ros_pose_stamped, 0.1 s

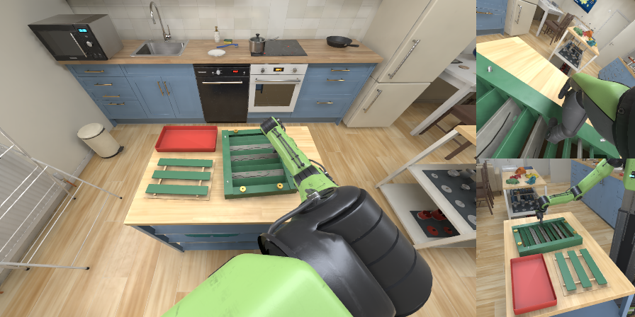R 422 -550 60, 0 0 -100, -49 -87 0, 29, tips 16 16 107, 16 78 107, 7 43 74, -10 40 66. Base. Head -35 52. Camera 112 -43 702, 51 -35 -79, -57 -82 0
pose: {position: {x: 0.4219, y: -0.5498, z: 0.0596}, orientation: {x: -0.967, y: 0.256, z: 0.001, w: 0.001}}
gripper: {position: 0.0291}
thumb: {thumb_x: 0.0159, thumb_y: 0.0164, thumb_z: 0.1067}
index: {index_x: 0.0159, index_y: 0.0778, index_z: 0.1072}
middle: {middle_x: 0.0066, middle_y: 0.0433, middle_z: 0.0744}
ring: {ring_x: -0.0099, ring_y: 0.0404, ring_z: 0.0657}
base: {forward: 0.0000, left: 0.0000, turn_left: 0.000}
head: {pan: -0.609, tilt: 0.906}

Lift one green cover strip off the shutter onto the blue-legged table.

pose: {position: {x: 0.4218, y: -0.5501, z: 0.0468}, orientation: {x: -0.967, y: 0.256, z: 0.000, w: 0.005}}
gripper: {position: 0.0287}
thumb: {thumb_x: 0.0158, thumb_y: 0.0163, thumb_z: 0.1062}
index: {index_x: 0.0155, index_y: 0.0779, index_z: 0.1072}
middle: {middle_x: 0.0066, middle_y: 0.0433, middle_z: 0.0736}
ring: {ring_x: -0.0099, ring_y: 0.0403, ring_z: 0.0655}
head: {pan: -0.608, tilt: 0.906}
